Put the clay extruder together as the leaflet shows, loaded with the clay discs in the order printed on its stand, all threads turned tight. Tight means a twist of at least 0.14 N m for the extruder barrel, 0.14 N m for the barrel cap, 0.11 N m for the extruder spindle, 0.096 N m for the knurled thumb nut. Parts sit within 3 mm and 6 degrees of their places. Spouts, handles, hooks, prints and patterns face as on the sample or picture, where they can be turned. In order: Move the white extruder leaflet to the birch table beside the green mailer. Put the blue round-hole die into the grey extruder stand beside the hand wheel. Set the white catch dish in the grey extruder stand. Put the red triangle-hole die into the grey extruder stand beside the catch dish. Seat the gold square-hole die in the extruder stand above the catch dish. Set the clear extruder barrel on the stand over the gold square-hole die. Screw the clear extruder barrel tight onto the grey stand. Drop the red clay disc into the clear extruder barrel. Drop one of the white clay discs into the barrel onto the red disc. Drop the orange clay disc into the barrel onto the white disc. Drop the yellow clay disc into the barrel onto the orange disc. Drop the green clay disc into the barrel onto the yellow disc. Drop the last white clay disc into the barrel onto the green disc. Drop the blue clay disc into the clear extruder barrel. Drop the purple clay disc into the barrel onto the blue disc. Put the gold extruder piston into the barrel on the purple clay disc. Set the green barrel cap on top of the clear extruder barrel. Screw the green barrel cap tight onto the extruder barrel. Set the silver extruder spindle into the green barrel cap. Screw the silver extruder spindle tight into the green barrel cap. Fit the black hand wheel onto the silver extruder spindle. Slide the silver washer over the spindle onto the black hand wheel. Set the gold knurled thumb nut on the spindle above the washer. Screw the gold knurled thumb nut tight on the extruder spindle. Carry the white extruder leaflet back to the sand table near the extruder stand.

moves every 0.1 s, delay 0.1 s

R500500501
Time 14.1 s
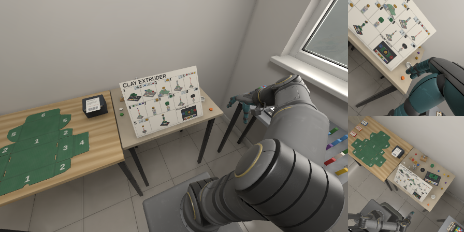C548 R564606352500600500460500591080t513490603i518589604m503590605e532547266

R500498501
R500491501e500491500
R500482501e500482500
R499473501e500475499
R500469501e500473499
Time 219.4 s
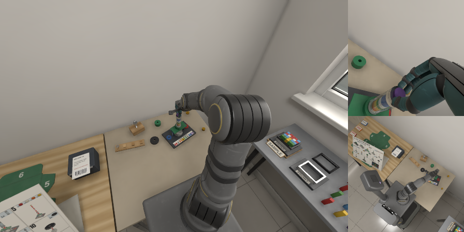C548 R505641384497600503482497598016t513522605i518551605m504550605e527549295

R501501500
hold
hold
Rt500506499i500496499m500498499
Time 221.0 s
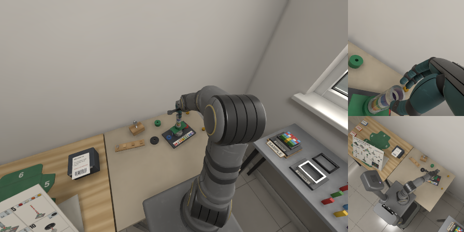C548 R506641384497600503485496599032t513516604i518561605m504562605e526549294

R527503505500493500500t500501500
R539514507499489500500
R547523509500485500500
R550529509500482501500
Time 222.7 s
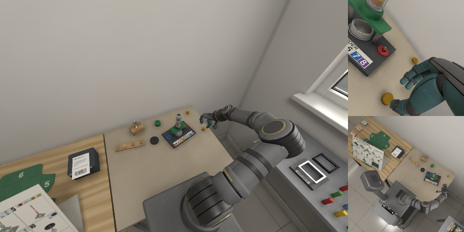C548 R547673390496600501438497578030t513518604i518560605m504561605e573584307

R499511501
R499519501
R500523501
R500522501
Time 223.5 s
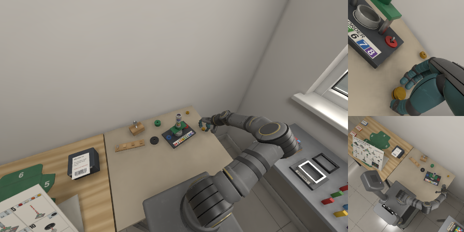C548 R546683391496600501438497578030t513518604i518560605m504561605e574590309

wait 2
Rt500504500i500495500m500495500
hold
Rt500504500i500494500m500495500
Rt500504500i500494500m500495500
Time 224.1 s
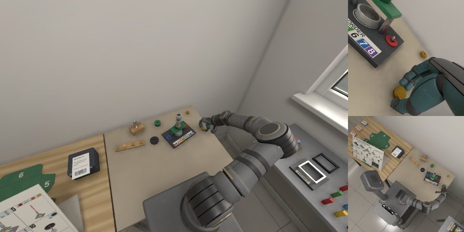C548 R547683391496600501438497578024t513520604i518557605m504557605e574590309

R500499500500499500500t500504500i500494500m500495500
Rt500504500m500495500
Rt500499500i500500499m500495500
Rt500502500i500497499m500499500
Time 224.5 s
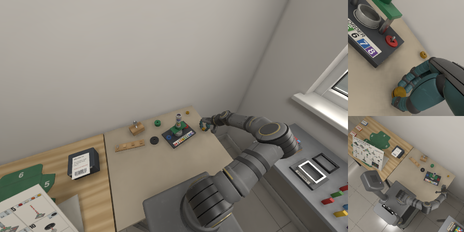C548 R547683391496600501437497578017t513522605i518552606m504552605e574590309

Rt501507498i499494498m500499499
R499499500t501508498m500500499
R499491500500499500500t500508498m500499499
R499481500m500498499
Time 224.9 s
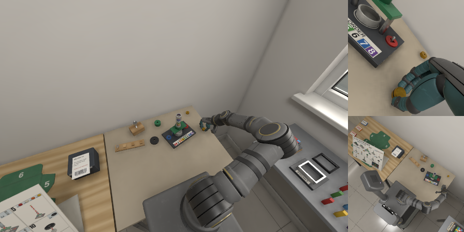C548 R547683391496600501437497578016t513523605i518551605m504552605e574590309

R498464500500498500500
R495450499500498500500i500494499
R491441498500496500500
R486437498500496500500t501508498
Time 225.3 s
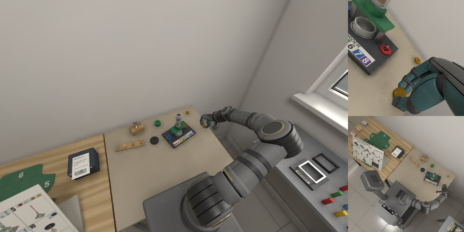C548 R546673390496600501436497577016t512523604i518552606m503552605e573584307

R479438497500495500500t501509498
R473440496500495500500i500493498m500497499e485470486
R465445494500494500500e483472487
R458451492500495500500
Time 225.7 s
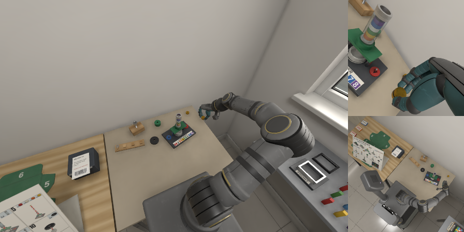C548 R540652389496600501432497573016t512523604i518551606m503551605e568572302

R450460491500495500500
R443469490499495501500
R440482490499495501500
R442493490500495501500
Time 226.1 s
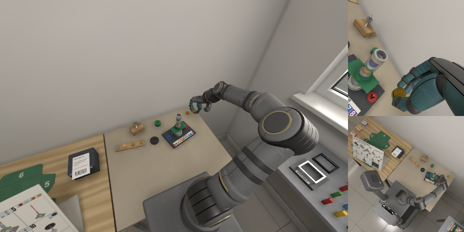C548 R524637387496600501428497569016t512523604i519551606m503551605e560564299

R453503492
R468508494500498500500
R482507497t502510498
hold
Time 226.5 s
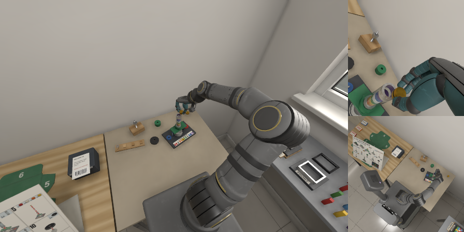C548 R507636384496600500425497566016t512523604i519551606m503551605e555560300

hold
hold
hold
R500501501
R500502501500500501500
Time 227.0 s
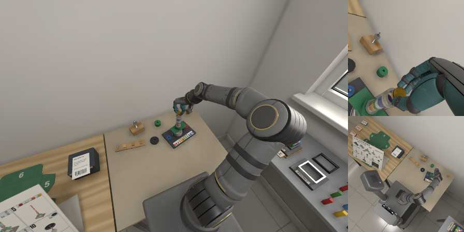C548 R505637383496600500424497565015t513523605i519551606m503551605e554560301

R500503501
R500504501
R500504501
R499504501
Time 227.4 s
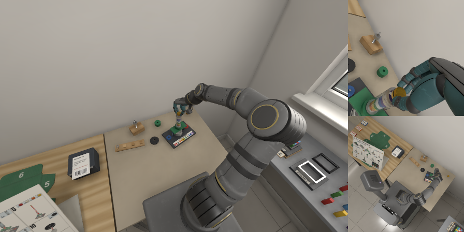C548 R505638383495600500424496565015t513523605i519551606m503551605e555561302

R500504501
R500504500
R500504500
R500505500
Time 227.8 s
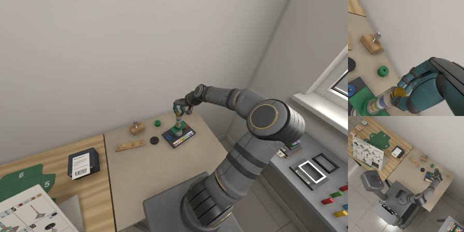C548 R505640383495600500424496565015t513523605i519551606m503551605e555562302

hold
hold
hold
Rt502507498i499495498m500498499
Rt501502500i500498500m500499500
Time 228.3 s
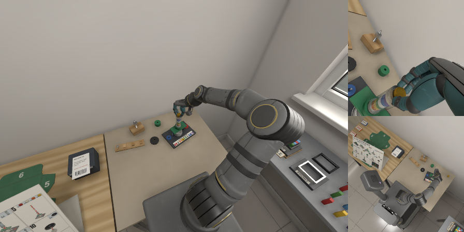C548 R505641383495600500424496565015t513523605i519551606m503551605e555562303

R500500501499499500500t500499500i500501500m500501500
Rt500499500i500501500m500502500
Rt500498500i500502500m500503500
Rt500498500i500502500m500503500
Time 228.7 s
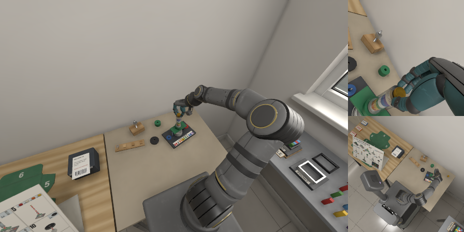C548 R505641384495600499424497565018t513521605i519553606m503552605e555562303

Rt500495500i500507500m500506500
Rt500494500i500508499m500507500
Rt500497500i499506499
Rt500500499
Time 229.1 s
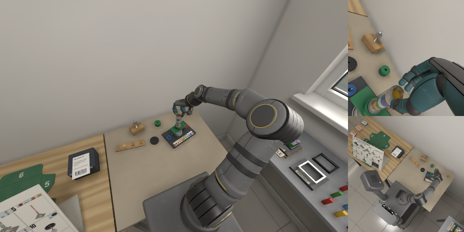C548 R505641384495600499424497565028t513517605i519558606m503558605e555562303

R499496500t500499500i499503500m500504500
R499488501500501500500t500493500i500508500m500509500
R495477503500505500500t500490500i500510500m500510500
R490469506500511500500
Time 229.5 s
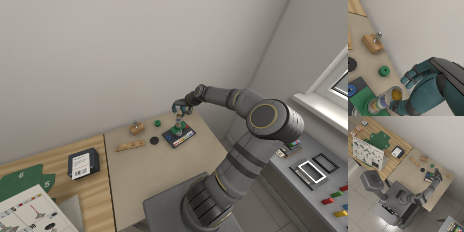C548 R505640384495600499424497565036t513515605i518564605m503564605e555562303

R482469510500517500500
R474476514500521500500
R469488517500523500500
R466499519500523500500
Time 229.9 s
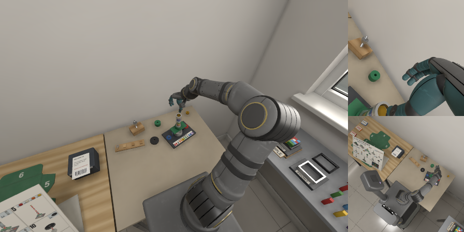C548 R500630386495600500436497577051t513507604i518571605m503571605e545555300

R466509520501523500500
R467516519501523500500
R469522517501523499500
R472527516501523499500
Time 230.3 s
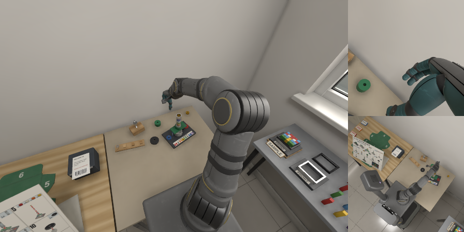C548 R489632393495600501459497591052t513507604i518571605m503571605e531553303

R474531515501523499500
R477534513501524500500
R480537511500524499500
R483538510500524499500
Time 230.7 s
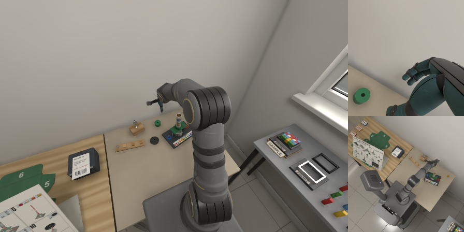C548 R480642398496600502485497599052t513507604i518571605m503571605e514556309

R486540509500523499500
R488541508501523499500e456529511
R490542506501522499500
R493544505501521499500
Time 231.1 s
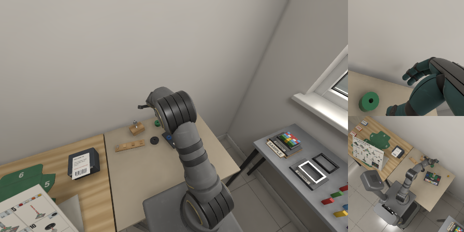C548 R474655401497600503512498599052t513507604i518571605m503571605e498565313

R495542503501517499500
R497536502500511500500
R499525501500506500500
hold
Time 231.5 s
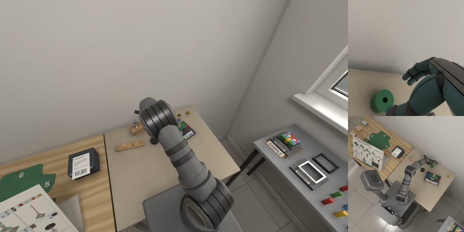C548 R472669402499600504533497594052t513507604i518571605m503571605e488575316

hold
hold
hold
R501505500
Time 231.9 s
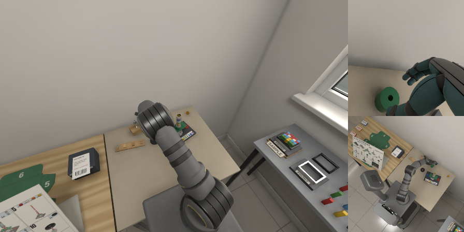C548 R472672402499600504535497594052t513507604i518571605m503571605e486578317

R501511500
R500519500
R500523500
R501522500
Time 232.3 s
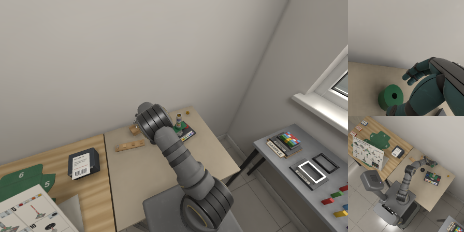C548 R472677402499600504535497594052t513507604i518571605m503571605e485580318

R501518500
R501511500
hold
hold
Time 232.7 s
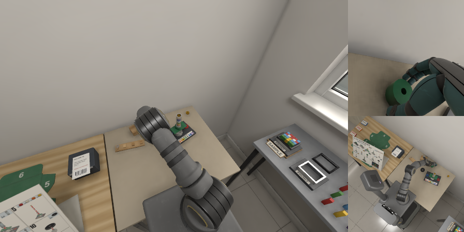C548 R472682402499600504535497594052t513507604i518571605m503571605e483584319

hold
Rt500504500i500497500m500497500
Rt500506500i500495500m500495500
R500499501t500506500i500495500m500495500
Rt500505500i500495500m500495500
Rt500504500i500495500m500495500
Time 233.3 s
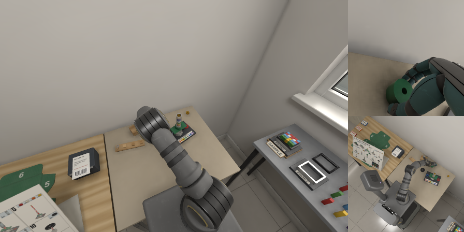C548 R472682402499600504535497594043t513512604i518567605m503567605e483585319

R500500500500499500500t500504500i500495500m500495500
Rt500499500i500499500m500495500
R501499500t500501500i500499500m501500500
R501491500t500509499i500495499m500498499
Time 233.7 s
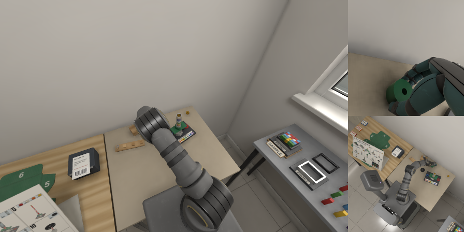C548 R472682403499600504534497594037t513513605i518564605m503562605e483585319

R501481500t501518497i500490498m500496499
R502466500t502521495i500487497m500494498
R503452499
R506443497500501500500t502520495i499485497m500492498
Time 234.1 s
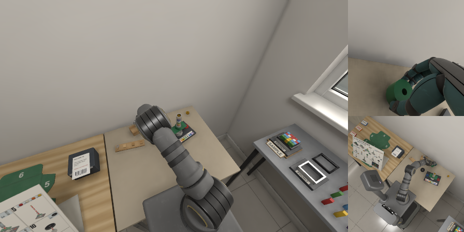C548 R472677402499600504534497594034t513516604i518563605m503562605e485581318

R510438495
R515438492500501500500
R520440489
R527445485500501500500
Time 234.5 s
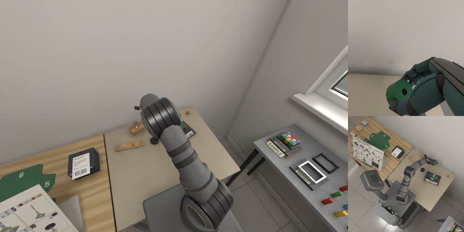C548 R475657401499600504535496594033t513516604i518562605m503562605e492568312

R534451481
R542460477
R548470474499501500500
R551482472
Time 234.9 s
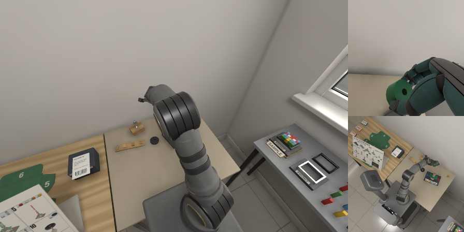C548 R485640395499600505536496593033t513516604i518562605m503562605e502556303

R550492473499501500500
R541500477
R530504484
R517504491
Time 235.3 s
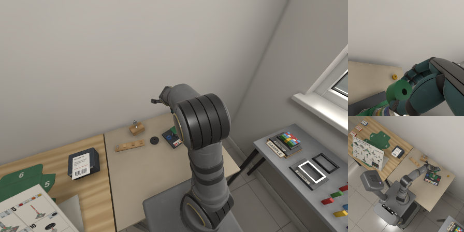C548 R501636386498600504536497593033t513516604i518562605m503561605e512550293

R507503496500501500500t500514497i499490498m501494499
R502501499
hold
Rm501495498
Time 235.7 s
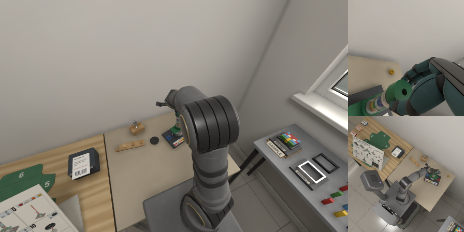C548 R506637383498600504537497593033t513516604i518562605m503561605e514549291

hold
R500500502498499499500
R500502503495498499500
R500503505492497499500
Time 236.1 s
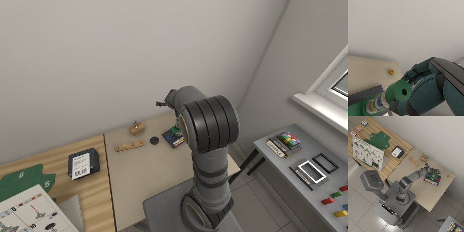C548 R506637384499600504537497593033t513516604i518562605m504561605e514549292

R501505505491497499500
R501505504492497499500
R500505503494498500500
R499504501
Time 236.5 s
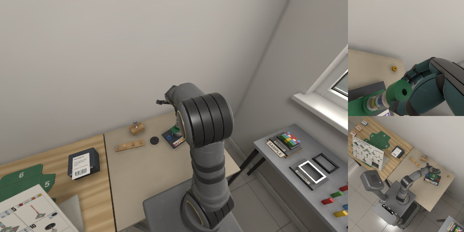C548 R506638385500600495534505594033t513516604i518562605m504561605e513550295

R500503499
R499501498
R499501497502500500500
R499501498503500499500
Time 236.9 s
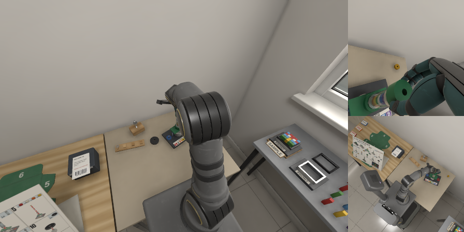C548 R506640384500600492533508594033t513516604i518562605m504561605e512551296

R500501498505500498500
R500501499506500498500
R501502499506500498500
R501502500505500498500
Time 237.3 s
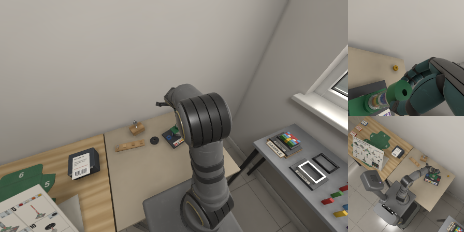C548 R505640384502600497533503594033t513516604i518562605m504561605e512550295

hold
Rt501516497m500496500
Rt501518496i499489498m500495500
Rt502520495i499488497m500494499
